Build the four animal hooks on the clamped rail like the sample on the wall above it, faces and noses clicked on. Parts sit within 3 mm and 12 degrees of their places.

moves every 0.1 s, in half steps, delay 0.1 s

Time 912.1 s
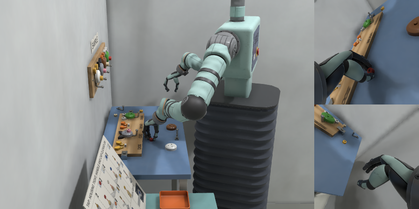C522 R522677745500600500405500533031t512517604i520561605m505561605e612662741 L496697637500600500582500443015t513475604i520447605m506447605e536627557

Lt501490497i499506498m500506498
Lt502485496i499508498m499507497
hold
Lt499500501
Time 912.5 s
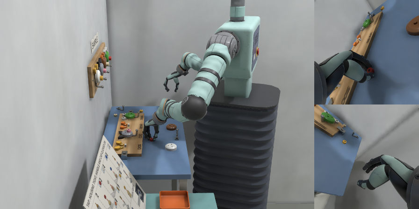C522 R522677745500600500405500533031t512517604i520561605m505561605e612662741 L496697636500600500582500443012t513473604i520449605m505449604e536627557

hold
Lt499500501
Lt500495500i499504498m500503499
Lt501491499i499503499m500502500
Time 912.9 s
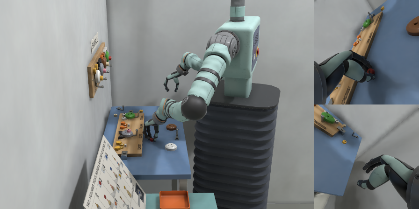C522 R522677745500600500405500533031t512517604i520561605m505561605e612662741 L496697637500600500582500443013t512478606i520452604m505452603e536627557

Lt502487497i499502499
hold
hold
Lt500498499
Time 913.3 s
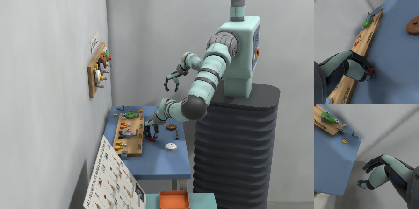C522 R522677745500600500405500533031t512517604i520561605m505561605e612662741 L496697636500600500582500443012t512475605i520450605m505450605e536627557

Lt500498498
Lt500498498
Lt501495498
Lt502491497
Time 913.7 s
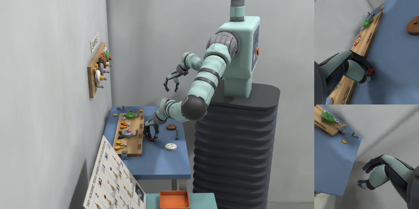C522 R522677745500600500405500533031t512517604i520561605m505561605e612662741 L496697636500600500582500443013t512477604i519451604m505452604e536627557

L500494502t502488497
L500478502
L501458504500498500500
L492434520500496500500
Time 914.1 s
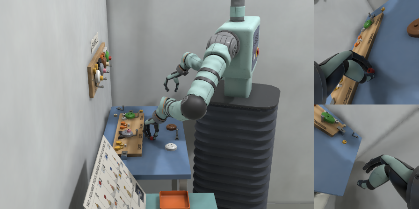C522 R522677745500600500405500533031t512517604i520561605m505561605e612662741 L496693637500600500583500444012t513475604i520450605m505451605e535626556

L482420540498496500500
L468440572498492500500e446524554
L453468601500486500500e439554590
L448486615500484500500
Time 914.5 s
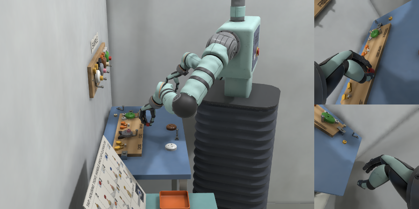C522 R522677745500600500405500533031t512517604i520561605m505561605e612662741 L488681651500600500587500450012t513475604i520450605m505451605e525631567

L448494617500486500500
L448496617500486502500
L450496614500484502500
L451498610500484502500
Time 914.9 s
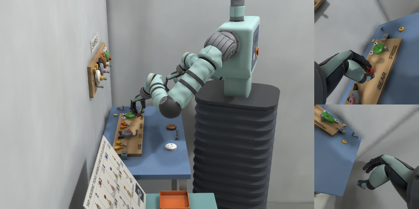C522 R522677745500600500405500533031t512517604i520561605m505561605e612662741 L476681677501600499592499460012t513475604i520450605m505450605e515640595

L455502601500488502500e472500612
L468508574500492502500
L482512542502494502500
L493508516
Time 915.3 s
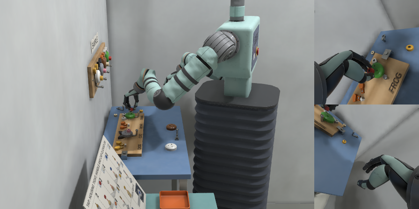C522 R522677746500600500405500533031t512517604i520561605m505561605e612662741 L469683693501600499594499466012t513475604i520450605m505450605e511640611

L498500502
L502498498500500502500
hold
hold
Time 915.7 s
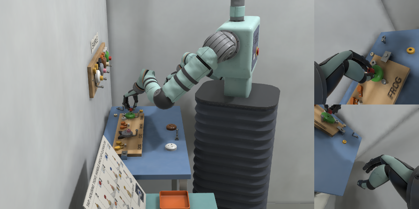C522 R522677745500600500405500533031t512517604i520561605m505561605e612662741 L469683694500600500594500467012t513475604i520450605m505450605e511640614

L502504498500500502500
L504508497498500502500
L504510497
L504510499
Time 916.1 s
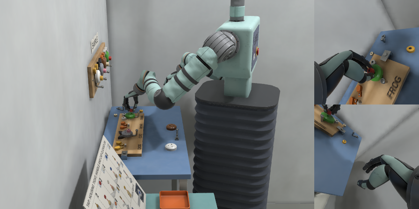C522 R522677745500600500405500533031t512517604i520561605m505561605e612662741 L469685694499600499594500467012t513475604i520450605m505450605e511641614

L502508500
L502508498
L502506498
hold
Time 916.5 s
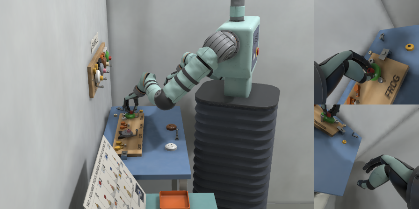C522 R522677745500600500405500533031t512517604i520561605m505561605e612662741 L469687694499600499594500467012t513475604i520450605m505450605e512641614

L502498500
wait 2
L502500500t501490498i499503499
Lt502479493i499509497m500509496
L502500498t504470486i498514494m500514493
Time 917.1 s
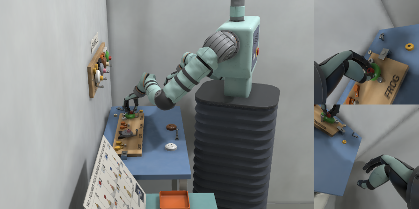C522 R522677745500600500405500533031t512517604i520561605m505561605e612662741 L469688694499600499594500467012t513475604i520449605m505450605e512641614

L502502498
L502508500t503471486i497515494
L504512501m497515492
L504516501500500500500t504471486
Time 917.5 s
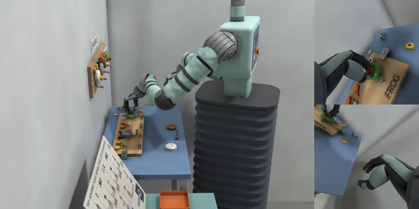C522 R522677745500600500405500533031t512517604i520561605m505561605e612662741 L469688693499600499594501467010t513473604i521450605m507450605e512641614

L502518500
L502520498i497514495m503511495
hold
L502522498
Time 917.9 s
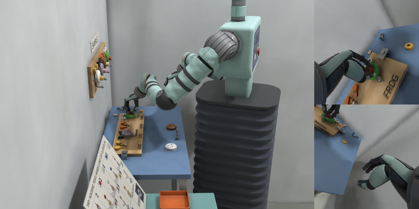C522 R522677745500600500405500533031t512517604i520561605m505561605e612662741 L469689694498600500594502467008t511472603i521450605m502454604e512642614

L502520502
L502512502
L502504502
L502502502
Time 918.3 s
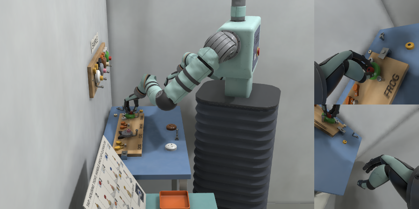C522 R522677745500600500405500533031t512517604i520561605m505561605e612662741 L469688693498600500594502467008t512472603i522450605m505452605e512642614

hold
hold
hold
L503496504
